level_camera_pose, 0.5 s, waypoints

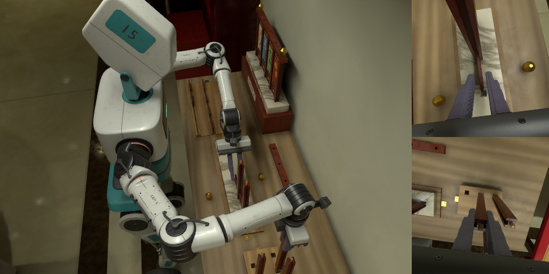R 185 1001 429, 0 100 0, 15 0 -99, 20. L 60 1171 787, 7 90 -43, -99 0 -15, 22. Base. Camera 2029, -4 76 65, 100 6 0
R546750357500600500515500401020 L515793447507590457401500485022 B500500500

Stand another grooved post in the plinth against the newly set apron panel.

R542741381500600500515501401000 L507787472506590457401500485023
